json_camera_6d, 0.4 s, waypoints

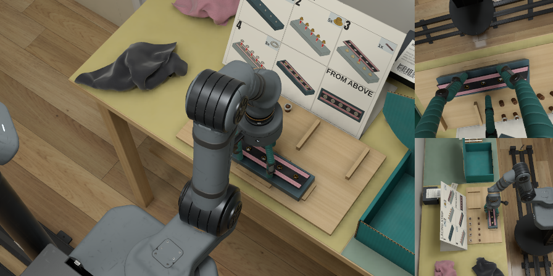R 127 46 1643, 8 49 87, -99 -7 13, 84. Camera 2362, -8 -50 -86
{"arm": {"position": [0.127, 0.046, 1.643], "rotation": [-0.123, 0.867, -0.484, -0.989, -0.067, 0.131], "gripper": 0.084}}

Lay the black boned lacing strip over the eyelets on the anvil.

{"arm": {"position": [0.173, -0.047, 1.683], "rotation": [-0.121, 0.868, -0.481, -0.989, -0.062, 0.137], "gripper": 0.044}}
